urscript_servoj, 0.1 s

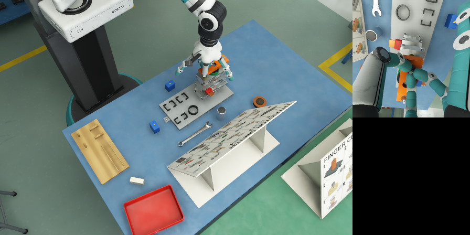R joints -21 35 91 0 54 -110, 607 205 194, 0 0 -100, -65 76 0, 8, tips 0 -12 133, 100 -32 139, 7 9 133, -7 10 133, -100 -32 139. Torso joints 723. Base. Camera 1035 -325 1025, -36 33 -87, 67 74 0
servoj([-0.3583, 0.6122, 1.5962, -0.0014, 0.9342, -1.9179])
rq_move(242)
set_thumb([0.000, -0.012, 0.133])
set_index([0.100, -0.032, 0.139])
set_middle([0.007, 0.009, 0.133])
set_ring([-0.007, 0.010, 0.133])
set_little([-0.100, -0.032, 0.139])
set_torso([0.723])
set_base([0.000, 0.000, 0.0000])

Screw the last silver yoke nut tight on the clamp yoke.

servoj([-0.3583, 0.6129, 1.5951, -0.0010, 0.9361, -1.6914])
rq_move(255)
set_thumb([0.000, 0.004, 0.118])
set_index([0.094, -0.030, 0.143])
set_middle([-0.002, -0.003, 0.121])
set_ring([0.002, -0.002, 0.120])
set_little([-0.093, -0.030, 0.143])
set_base([0.000, 0.000, 0.0001])
